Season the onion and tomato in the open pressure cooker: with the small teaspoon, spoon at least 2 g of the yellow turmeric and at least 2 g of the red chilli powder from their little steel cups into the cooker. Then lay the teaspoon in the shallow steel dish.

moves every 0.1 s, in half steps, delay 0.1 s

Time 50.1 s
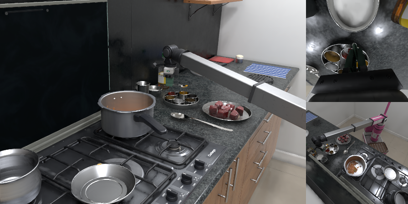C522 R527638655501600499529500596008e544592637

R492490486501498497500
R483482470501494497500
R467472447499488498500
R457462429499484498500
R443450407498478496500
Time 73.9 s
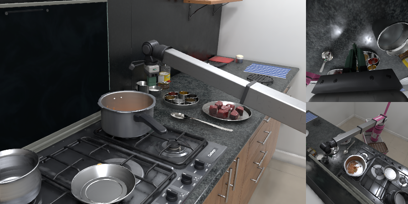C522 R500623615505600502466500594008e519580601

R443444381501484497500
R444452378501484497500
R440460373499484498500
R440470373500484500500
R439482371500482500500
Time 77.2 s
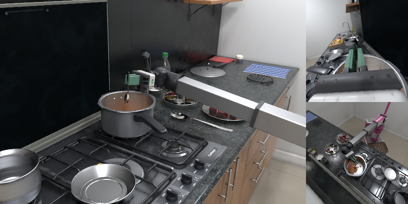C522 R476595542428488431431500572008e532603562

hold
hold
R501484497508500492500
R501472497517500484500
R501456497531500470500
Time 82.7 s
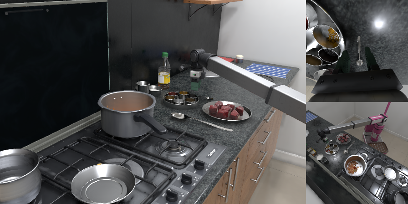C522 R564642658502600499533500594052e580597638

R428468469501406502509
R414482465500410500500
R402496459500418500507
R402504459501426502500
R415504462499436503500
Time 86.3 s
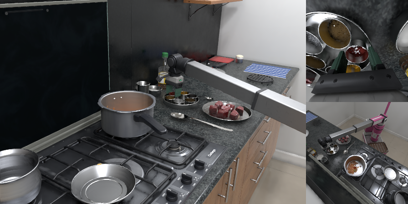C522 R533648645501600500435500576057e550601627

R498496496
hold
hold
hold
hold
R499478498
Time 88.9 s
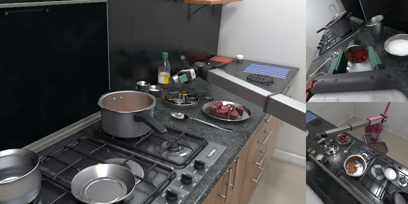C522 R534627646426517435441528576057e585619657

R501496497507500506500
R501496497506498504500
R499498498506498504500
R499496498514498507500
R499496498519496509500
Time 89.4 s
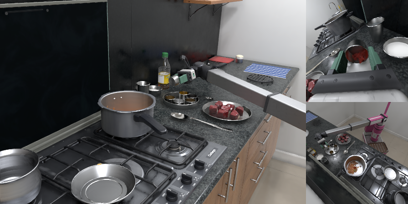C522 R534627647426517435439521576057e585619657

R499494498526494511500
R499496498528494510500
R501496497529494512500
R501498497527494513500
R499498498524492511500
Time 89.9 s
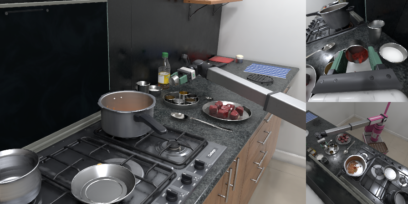C522 R534627647427524437434499575057e585616656

R499496498523492512500
R499496498523492512500
R499496498523494514500
R499496498521494515500
R499496498521492515500
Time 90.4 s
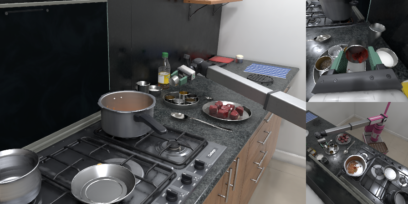C522 R534627647428529437431476568057e584614656

R499496498523492512500
R498496496523492512500
R501496497523492512500
R501496497522492510500
R501494497524492510500
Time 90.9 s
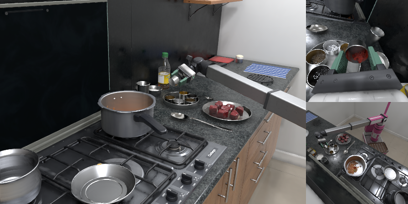C522 R534627646428533438431455557057e584612656

R498494496524490510500
R499494498524490511500
R499496498522490510500
R499496498522490510500
R499496498522490510500
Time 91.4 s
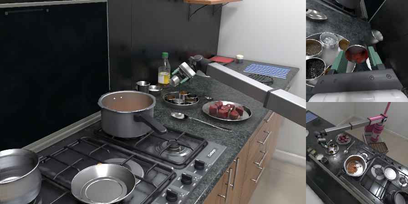C522 R534627646430538440432439540057e583609655

R499496498522490510500
R499496498522490510500
R498496496524488510500
R499498498524488510500
R499496498520492502500
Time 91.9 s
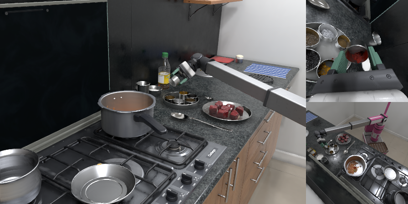C522 R534626646432544441435427520057e582607654

R499496498515498489500
R498496494506514463500
R498496494500530439500
R496494495499544425500
R497496497500552422500
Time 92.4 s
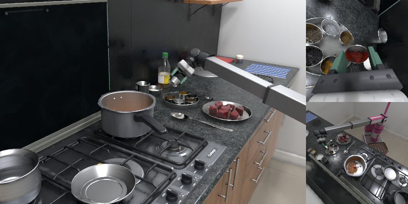C522 R534627646441563449422440518057e578598650

R496500495503560425500
R495504493511562428500
R496518495521562432500
R496534495529556436500
R498552494532544447500
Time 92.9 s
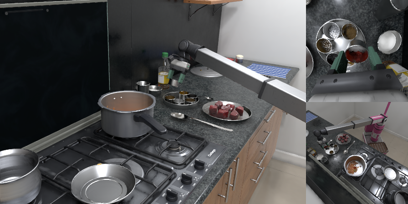C522 R533628645474594478420492559057e562586637

R496564495529532460500
R499568498517518478500
R499560498
R502542499502500499500
R499526498500498500510
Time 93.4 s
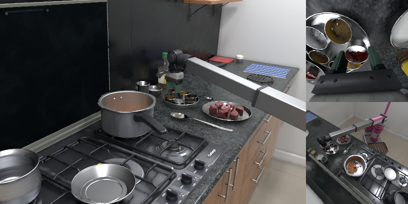C522 R533644645500600500436500577057e550597627

hold
R501500497
R501496497
hold
hold
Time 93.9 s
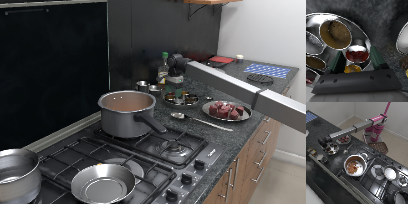C522 R532648645500600500435501576067e550601626

hold
hold
R499484498
R502470499501504502500
R509456501500518500500
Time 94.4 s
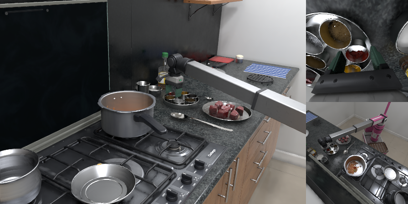C522 R532647645500600500435501576067e550600627

R519458503500538500500
R528474505500558500500
R538492508500572500503
R541500509500580500500
R540502507500580500500
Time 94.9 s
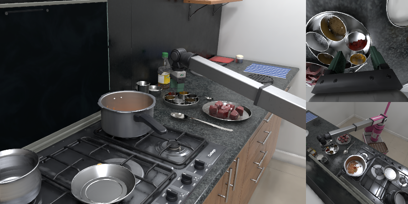C522 R538640646500600500468500595067e555594628

R538502508500574500500
R534502508500566500500
R526502504500552500500
R516500502500534500500
R508498499500518500500
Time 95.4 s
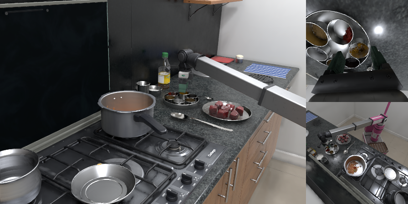C522 R547642649500600500528500596070e564595630

hold
hold
hold
R500508500
R502520499499502498500
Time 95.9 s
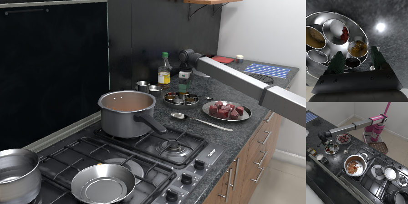C522 R548642649499600500535500594070e565596630

R502526499499504498500
R502524499500504500500
R502514499
hold
hold
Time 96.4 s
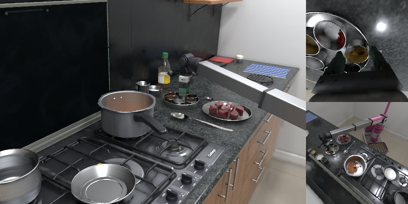C522 R549648649500600500538500593070e565601630

R499496498502500499480
hold
hold
hold
hold
hold
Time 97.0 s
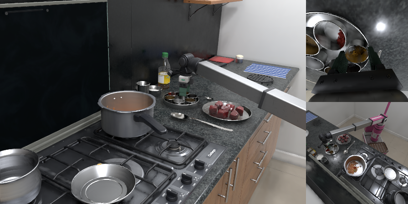C522 R548648649500600500538500593056e565601630

hold
hold
R501478497
R501456497498500501500
R501430497497500503500
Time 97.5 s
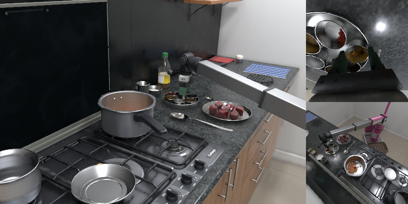C522 R549645649500600500538500593056e565600630

R500422500491502510500
R503428501473504533500
R505446502452506557500
R509462505443508570500
R505468502441508571500
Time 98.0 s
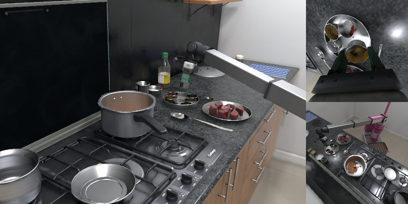C522 R549630650473594478536531588056e575587638

R504478500439510567500
R504486500437512561500
R505494502436512555500
R503500501439510550500
R503502501442508544500
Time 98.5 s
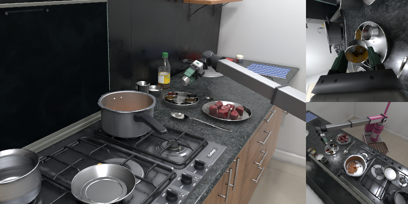C522 R550627650430545444512584553056e597604655

R502502499451504538500
R501498497470502528500
R499498498490500517500
R499496498501500508500
R499498498504500505500
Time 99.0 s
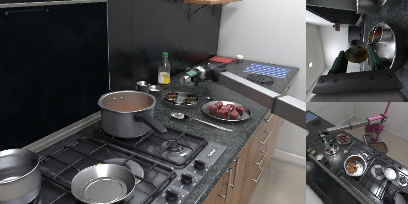C522 R550627651422509438489596527056e602623659

R499498498505500502500
R499496498506498504500
R499496498506498504500
R501496497504500505500
R501498497503500503500
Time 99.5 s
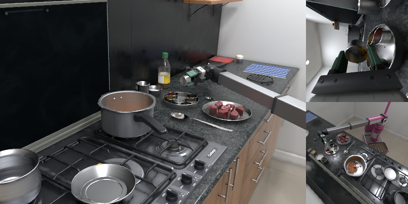C522 R550627651422509438486594531056e602623659

R499498498505500502500
R499496498505500502500
R499496498506500504500
R499496498506500504500
R499496498510498504500
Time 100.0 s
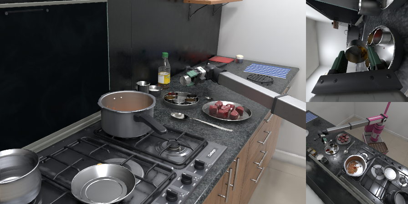C522 R551628651422509439483592535056e602623659

R499494498518498501500
R499494498527498497500
R499494498531496496500
R501494497532494498500
R499496498529494501500
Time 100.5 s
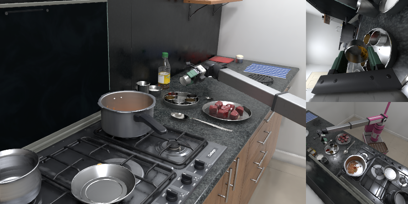C522 R550627651423521439482584552056e602618658

R498496496527494508500
R498498496524494511500
R501496497523492512500
R499496498523492512500
R499496498523492514500
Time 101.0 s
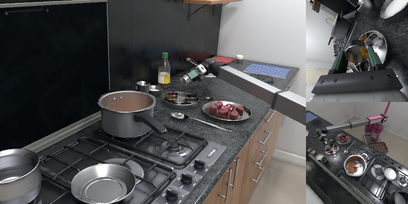C522 R551627651425529441473569568056e601614658

R498496496523492514500
R499496498523492512500
R499496498524492510500
R499496498524492510500
R498494496524492510500
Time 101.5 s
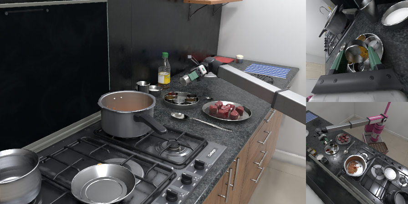C522 R550627651426533442461550577056e600612658

R498494496524490511500
R501496497524490511500
R499496498524490510500
R499496498524490510500
R499496498524490510500
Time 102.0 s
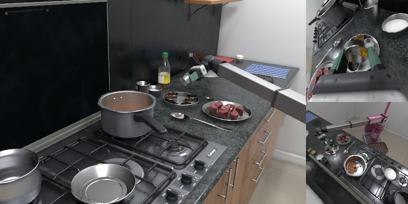C522 R550627651428538443450529582056e600610657

R499496498524490510500
R499496498524490510500
R498496496524488510500
R499498498523488508500
R499496498521490504500
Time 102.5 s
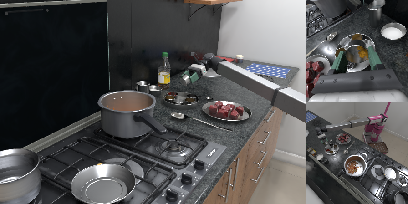C522 R550627650430544444441507580056e599607656

R499496498520494496500
R498496496509510470500
R498496496497528442500
R498494496493542427500
R496496495495552422500
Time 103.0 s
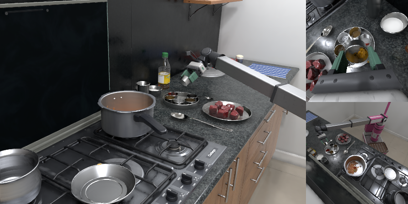C522 R550626650440565453450515585056e595599653

R495498493500560422500
R496502495505564424500
R496516495515562428500
R494532496526558433500
R496550495531546444500
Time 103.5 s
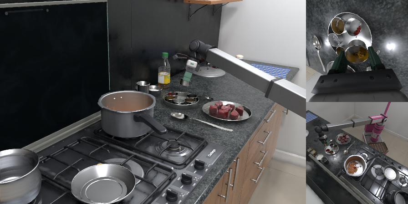C522 R549629650476595481515523596056e579586640

R498566496527534456500
R498570496518518475500
R499562498509508490500
R499542498
R498526496500500500512
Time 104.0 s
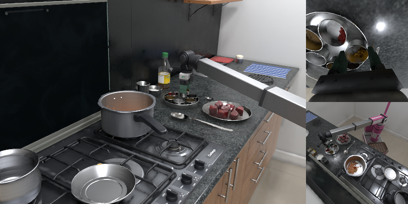C522 R549645649500600501538499592056e566597630

R501510497
hold
R499496498
hold
hold
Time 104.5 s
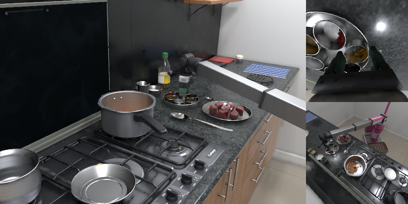C522 R549648649500600500538500593068e565601630

hold
hold
R499484498
R502470499500500500496
R507452501
R518444506500502500484
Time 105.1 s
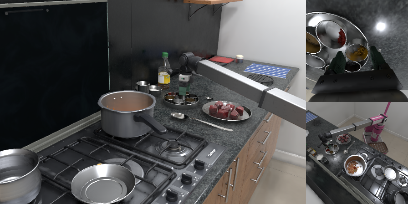C522 R549645649500600500538500593064e565599630

R543452519499508498500
R568472532499514498490
R576494537499516498500
R567508530499514498500
R546514522499510498500
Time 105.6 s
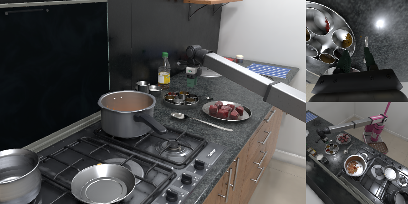C522 R560637655501600500545500589038e576591635

R530514514500506500500
R510508504
hold
R499496498
hold
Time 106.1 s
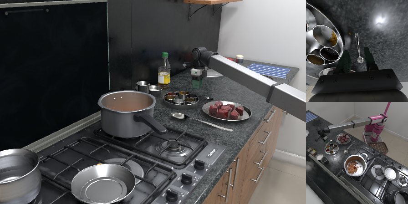C522 R567640659501600499550500587038e582594639

R501498497500500500497
R499512498500502500500
R498528501
R498544501500502500497
R498552501500504500496
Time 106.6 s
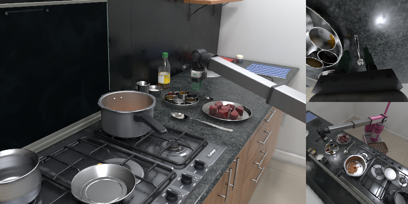C522 R567644659501600499550500586031e582597639

R498550501
R498538501
R500518500
hold
hold
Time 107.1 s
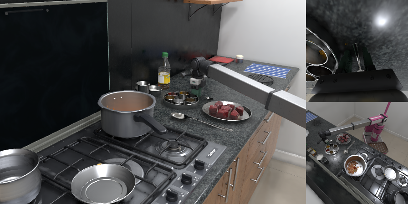C522 R567654659501600499552500585031e582607640

R499498498
hold
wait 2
R498498496
R498500496500498500500
R498502496
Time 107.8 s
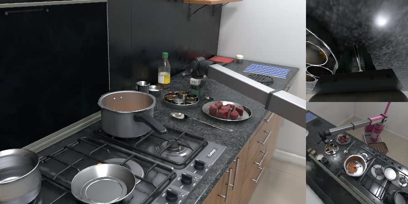C522 R567655659501600499552500586031e582608640

R499502498
hold
R501500497
R499496498
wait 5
R501496497502500499470
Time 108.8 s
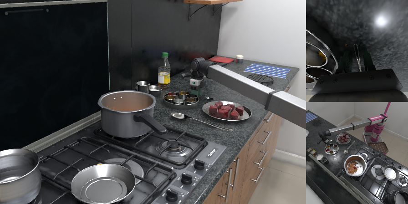C522 R567656659501600499551500586031e582608639

R503496497501502497500
hold
hold
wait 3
R499480498
R497460499501500502500
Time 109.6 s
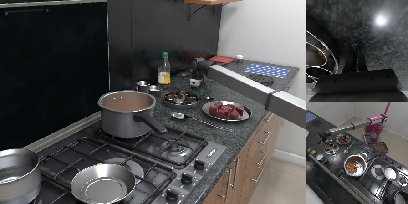C522 R567655659502600499552500586008e582608639

R487434499502500506500
R474420500507498510500
R452418499512496519500
R436432497515492526500
R434448489516484528500
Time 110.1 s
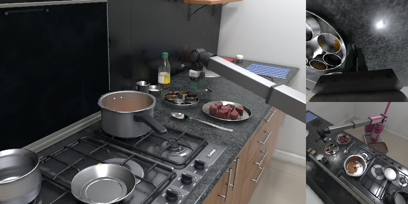C522 R562641659495600504551500586008e580595638

R445462482513478527500
R458472477511474526500
R463476474510470524500
R467478473508470525500
R469478472506470526500
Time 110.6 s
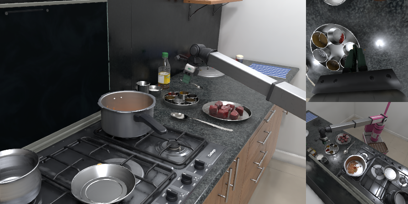C522 R549632655470595511533500594008e579589630

R472478475506470526500
R474478474505470526500
R477480475503470527500
R479480476503470527500
R482480477500470526500
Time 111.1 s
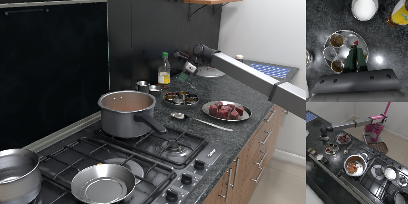C522 R542627649448585504507500600008e583589627

R482480477498472527500
R484482478497472525500
R487482479497470525500
R489482483496470526500
R489484485493470525500
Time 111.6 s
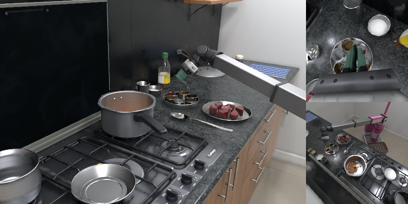C522 R537623644431571487481500598008e587592630

R491486489491470525500
R493488490491470525500
R498498494490474524500
R498510496490478522500
R502528499490486517500
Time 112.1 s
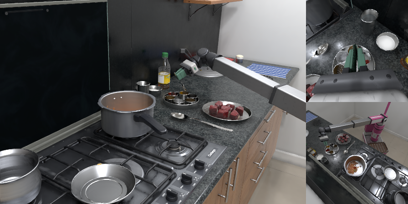C522 R535621641423553464457500590008e588598639

R503538501492494512500
R502534499497500503500
R499526498503500497500
R496520495509500485500
R496516495513500479500
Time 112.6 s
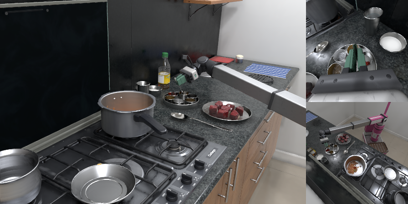C522 R536629642422545457451500587008e589609642

R493512494513500475500
R494512496513500475500
R494512496512500477500
R498512496511500480500
R498510496510500483500
